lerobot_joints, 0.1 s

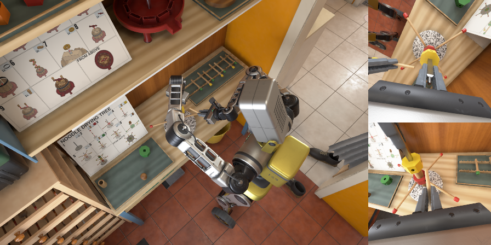R joints 66 32 -90 133 16 -93 -93, 415 -50 197, 75 13 -64, 17 -99 0, 9. L joints 110 4 -115 64 -61 79 152, 522 12 264, 0 0 -100, 99 17 0, 14. Torso joints 489. Base. Camera 41 527 1471, 29 -33 -90, -78 -62 -2
{"right_j1.pos": 65.8, "right_j2.pos": 32.1, "right_j3.pos": -89.6, "right_j4.pos": 133.4, "right_j5.pos": 16.2, "right_j6.pos": -93.5, "right_j7.pos": -93.4, "right_grip.pos": 8, "left_j1.pos": 110.2, "left_j2.pos": 4.2, "left_j3.pos": -115.3, "left_j4.pos": 63.8, "left_j5.pos": -61.1, "left_j6.pos": 79.2, "left_j7.pos": 151.9, "left_grip.pos": 13, "t1.pos": 489.4, "forward.pos": 0.0, "left.pos": 0.0, "turn_left.pos": 0.0}

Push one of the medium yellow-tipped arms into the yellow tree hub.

{"right_j1.pos": 64.7, "right_j2.pos": 27.2, "right_j3.pos": -91.5, "right_j4.pos": 132.3, "right_j5.pos": 14.2, "right_j6.pos": -94.9, "right_j7.pos": -92.8, "right_grip.pos": 0, "left_j1.pos": 111.0, "left_j2.pos": 4.3, "left_j3.pos": -115.3, "left_j4.pos": 64.0, "left_j5.pos": -60.4, "left_j6.pos": 79.7, "left_j7.pos": 154.6, "left_grip.pos": 0, "t1.pos": 490.7, "forward.pos": 0.0, "left.pos": 0.0, "turn_left.pos": 0.0}
